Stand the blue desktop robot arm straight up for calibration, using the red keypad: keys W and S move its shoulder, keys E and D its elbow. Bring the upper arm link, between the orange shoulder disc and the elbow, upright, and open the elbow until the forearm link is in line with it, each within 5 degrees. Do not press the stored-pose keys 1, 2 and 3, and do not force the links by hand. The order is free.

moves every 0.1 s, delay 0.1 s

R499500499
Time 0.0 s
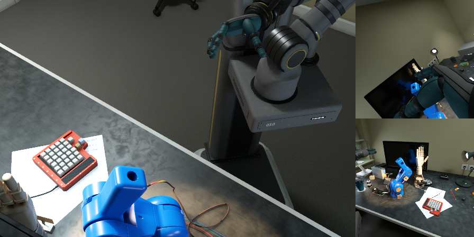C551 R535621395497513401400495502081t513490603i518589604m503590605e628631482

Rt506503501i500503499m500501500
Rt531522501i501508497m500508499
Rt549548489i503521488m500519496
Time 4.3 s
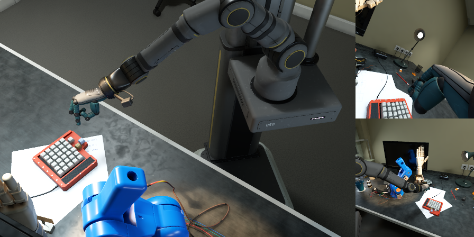C551 R434705416465587466409460491000t518537568i514540605m505537563e537629444

R456551514516501506500e469560483
R460548513515501506500e474561487
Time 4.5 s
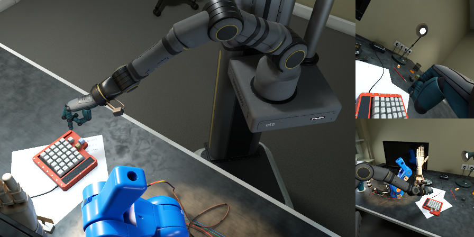C551 R426713419462589474410458487000t518537568i514540605m505537563e531638441

R467542510513501506500e480556492
R477529507509501504500e488542495
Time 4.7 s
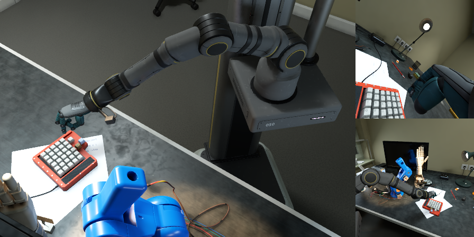C551 R419722422459590483411457484000t518537568i514540605m505537563e526648439

R488516503505500503500e494525497
hold
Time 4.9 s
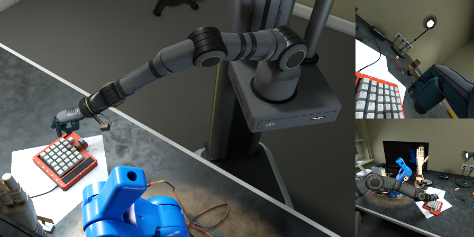C551 R415728424457590489412456482000t518537568i514540605m505537563e523656438

R499500499501500501500
hold
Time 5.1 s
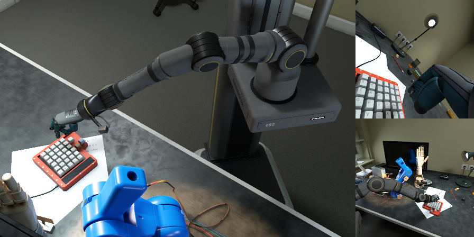C551 R413730424456589490413455481000t518537568i514540605m505537563e523658438

hold
R504513495
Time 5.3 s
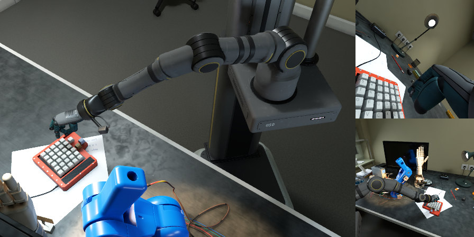C551 R413730424456589490413455481000t518537568i514540605m505537563e523658438

R507527493
R507535493
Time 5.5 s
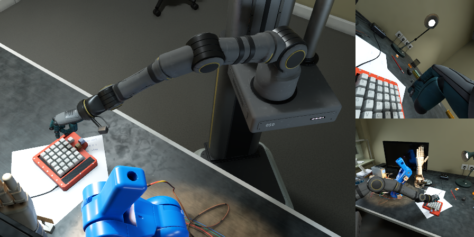C551 R413730424456589490413455481000t518537568i514540605m505537563e523659438

R504531496
R502525498e501527489
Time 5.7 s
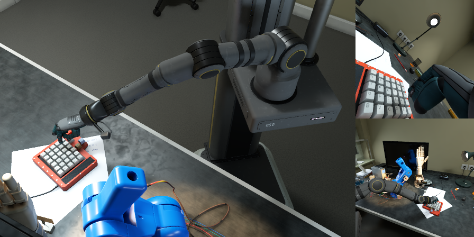C551 R415736423456589490413455481000t518537568i514540605m505537563e523663435

R501520499e504528486
R501513498
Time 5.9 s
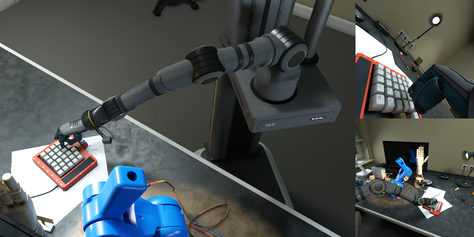C551 R415741423456589490413455481000t518537568i514540605m505537563e523667434

hold
Ri500499500
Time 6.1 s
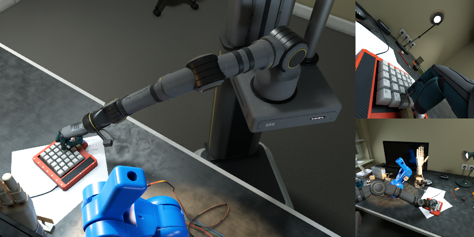C551 R415744422456589490413455481000t518537568i514540605m505537563e524671432

Ri500498500
Ri500499500
